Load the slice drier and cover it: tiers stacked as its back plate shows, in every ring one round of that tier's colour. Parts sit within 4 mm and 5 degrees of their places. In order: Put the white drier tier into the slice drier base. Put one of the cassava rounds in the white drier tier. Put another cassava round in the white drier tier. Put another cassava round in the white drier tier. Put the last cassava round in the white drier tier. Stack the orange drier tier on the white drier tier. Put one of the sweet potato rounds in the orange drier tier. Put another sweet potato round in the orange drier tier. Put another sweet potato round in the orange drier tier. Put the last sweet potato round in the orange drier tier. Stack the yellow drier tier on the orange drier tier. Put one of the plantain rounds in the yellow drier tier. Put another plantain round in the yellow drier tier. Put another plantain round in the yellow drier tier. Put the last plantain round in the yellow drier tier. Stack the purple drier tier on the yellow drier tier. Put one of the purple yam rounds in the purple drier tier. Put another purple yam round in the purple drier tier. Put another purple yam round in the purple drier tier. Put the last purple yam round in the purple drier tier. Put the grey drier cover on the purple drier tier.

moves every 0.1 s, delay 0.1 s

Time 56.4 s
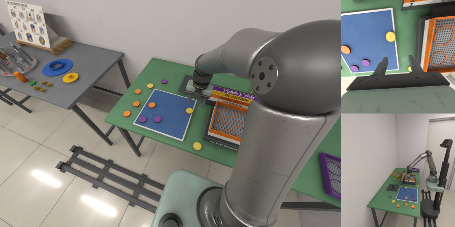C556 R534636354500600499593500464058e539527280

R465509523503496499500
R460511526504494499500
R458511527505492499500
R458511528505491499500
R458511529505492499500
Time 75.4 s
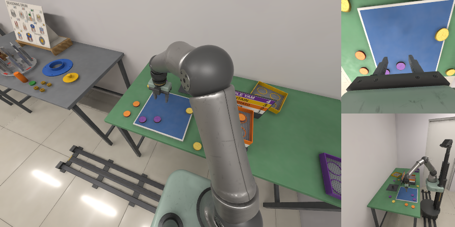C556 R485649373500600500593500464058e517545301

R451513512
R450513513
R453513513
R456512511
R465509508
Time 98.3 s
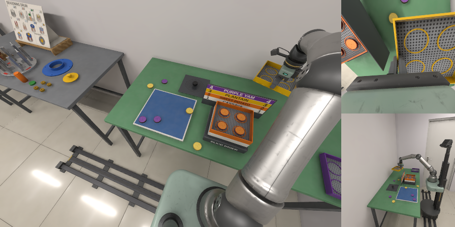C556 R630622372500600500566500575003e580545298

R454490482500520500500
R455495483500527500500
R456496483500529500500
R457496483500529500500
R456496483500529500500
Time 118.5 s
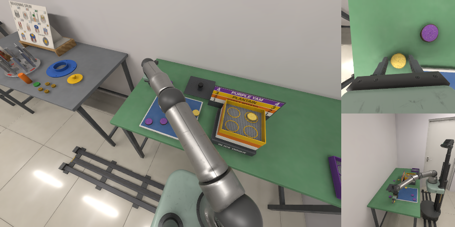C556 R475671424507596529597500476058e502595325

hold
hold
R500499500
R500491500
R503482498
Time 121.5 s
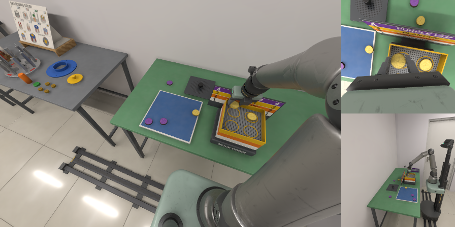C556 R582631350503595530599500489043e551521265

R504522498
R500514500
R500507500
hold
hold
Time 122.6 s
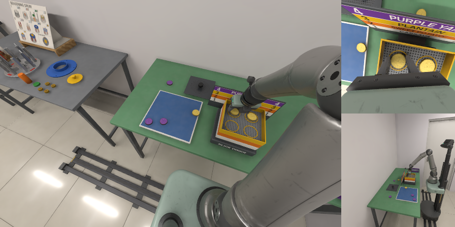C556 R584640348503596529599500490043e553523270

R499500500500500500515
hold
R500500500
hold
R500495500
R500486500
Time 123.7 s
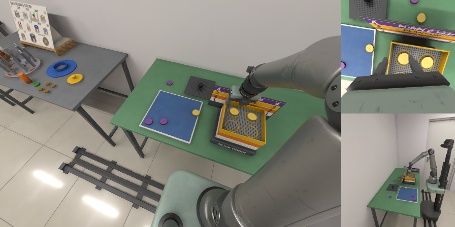C556 R577628350504597525599500486058e550521265

R465508511486512504500e486509531
R463513512488511503500e485511533
R460516514491509503500e486512530
R460520515494505502500
R459527517497502501500
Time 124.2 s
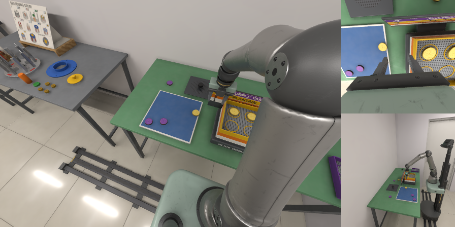C556 R557633357501600502594500466058e543527280

R464534515
R475538511
R486535506
R494527502
R499517500
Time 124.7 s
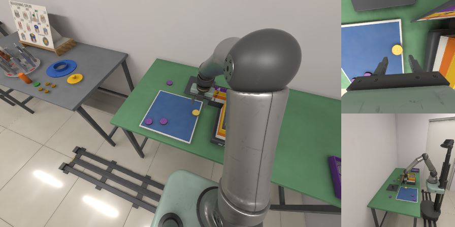C556 R541650363501600499593499464058e536535294

R501510500
R500505500
hold
hold
R500506500
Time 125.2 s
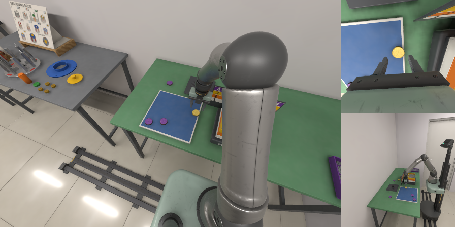C556 R540657364500600500593499464058e535537297

R500514499
R500521499
R500523500501500500500
R500519500
R500513500
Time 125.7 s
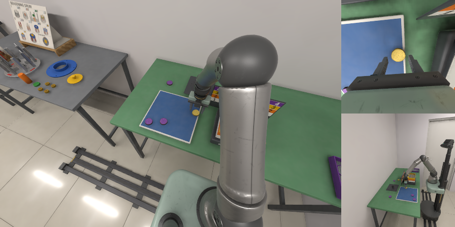C556 R540665364500600500593500464058e535540301

R500508500
R500505500
hold
hold
hold
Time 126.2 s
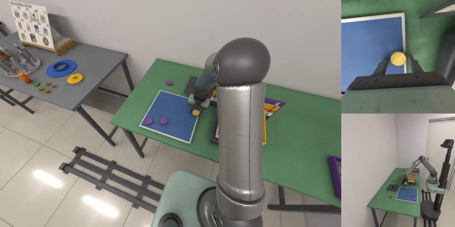C556 R540669364500600500593500464058e535542304

R500500500500500500484
hold
hold
hold
R500495500
R500485500
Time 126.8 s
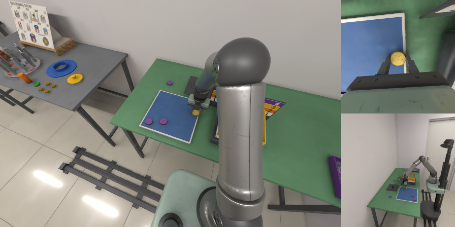C556 R540669364500600500593500464043e535542304

R502472499
R504458497
R508450493
R513449489
R521454484
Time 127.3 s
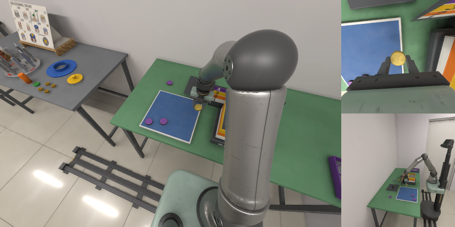C556 R542651362500600501593500464043e537534293

R528459478
R533467473
R537476469
R540484467
R542490466
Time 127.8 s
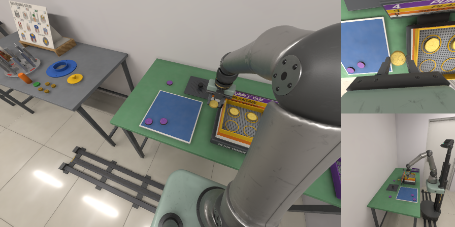C556 R558631349500600501593500464043e544524273

R543494466
R543497466
R543500465
R543504465
R539512469
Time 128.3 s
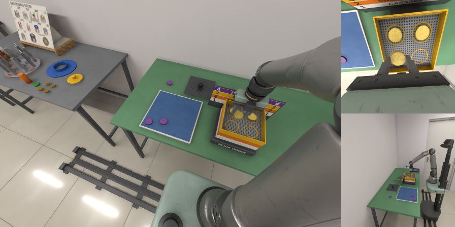C556 R581628330500600501593500464043e550520260

R532522475
R520526484
R509524493
R502517498
R500510500
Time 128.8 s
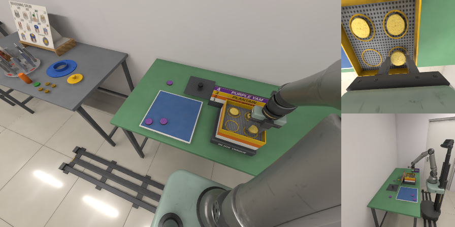C556 R596639318500600500593500464043e553521263

R499504500
hold
hold
R500500501
hold
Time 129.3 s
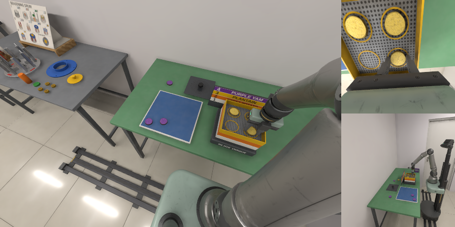C556 R596641318500600500593500464043e554522265

R500500500500500500515
hold
hold
hold
R500495500
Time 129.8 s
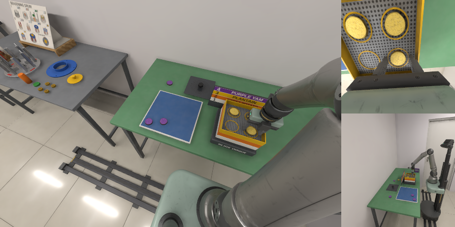C556 R596641318500600500593500464058e554522265

R500486500
R502475507
R506466519
R510467531500501500500
R512475540500503500500
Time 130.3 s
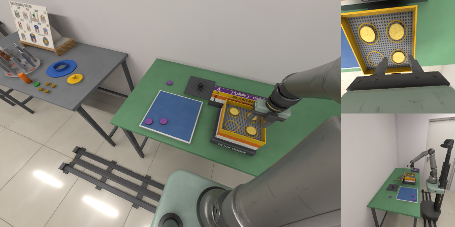C556 R597629324501600501593500464058e553521261

R512484542500508500500e501509533
R511491538500514500500
R510494534500517500500
R511496533500519500500
R510497533500519500500
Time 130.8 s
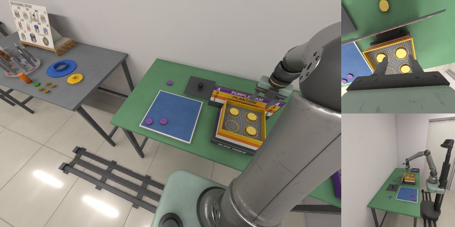C556 R604622345500600500583500444058e554526277

R510497533500518500500
R510498533501518500500
R510500534501519500500
R511504537500516500500
R513510542500510500500
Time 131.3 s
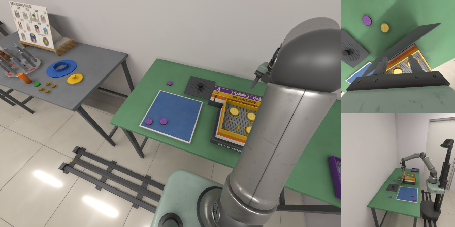C556 R609621361500600500560500420058e556534293

R513519543501504500500
R512530540501501500500
R510540534
R508548525
R505550515
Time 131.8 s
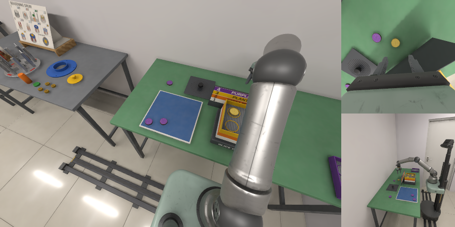C556 R616637384500600500552500415058e564552312

R502548508
R501540504
R500529501
R500518500
R500509499
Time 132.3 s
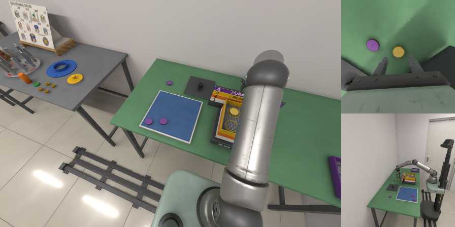C556 R617658388500600500553500415058e567564320

R500504500
R500501500
hold
hold
R499506499e497504503
R498514499
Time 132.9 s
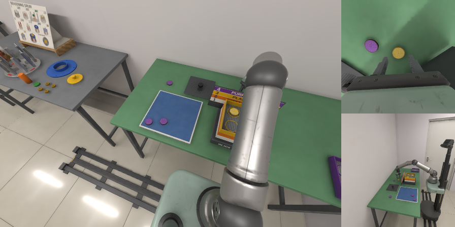C556 R617660388500600500553500415058e568565321

R498521500
R500523500
R500520500
R500513500
R500508500
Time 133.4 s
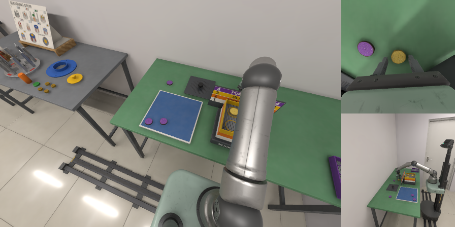C556 R616669387500600500553500415058e568569323

R500505500
hold
hold
hold
R500500500500501500483
hold
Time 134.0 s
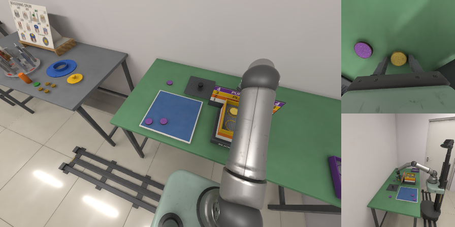C556 R616672387500600500553500415058e568571324

hold
hold
R500495500
R500486500
R500474499
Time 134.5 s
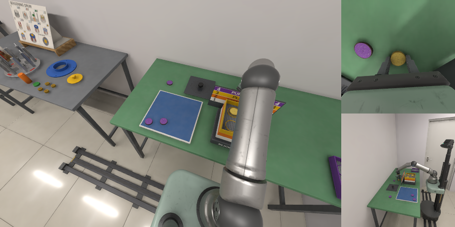C556 R616672387500600500552500414043e568570323

R499461499
R498453498
R497449495
R495449492499499500500
R493449489
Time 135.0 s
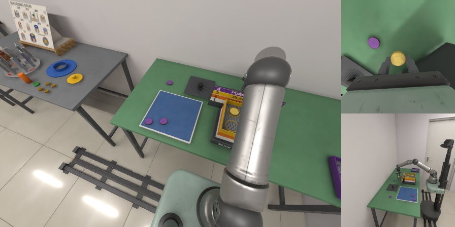C556 R615650386500600500552500415043e565559317

R489452484500496500500
R485455478500490500500
R481462471500486500500
R477472465500485500500e482466465
R474483460499485500500
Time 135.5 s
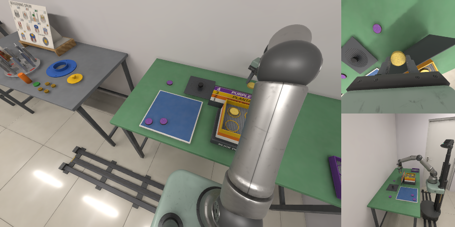C556 R608624375500600501563500422043e559542303

R472493458499485500500
R472501457500484501500
R471505456500484501500
R471508456499485500500
R472509456499485500500
